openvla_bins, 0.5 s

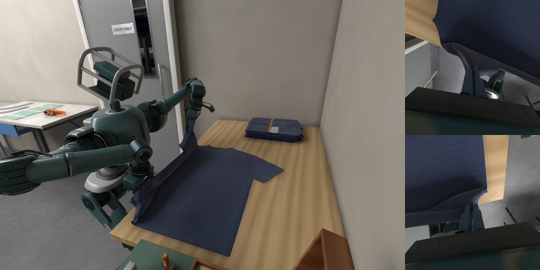R -237 229 774, -18 86 48, -37 40 -84, 5. L -60 -33 1111, -19 84 50, -24 45 -86, 3. Base. Camera 1402, -6 -91 -40

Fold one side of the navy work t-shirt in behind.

113 126 136 128 130 128 14 115 125 135 128 128 128 2 144 124 129
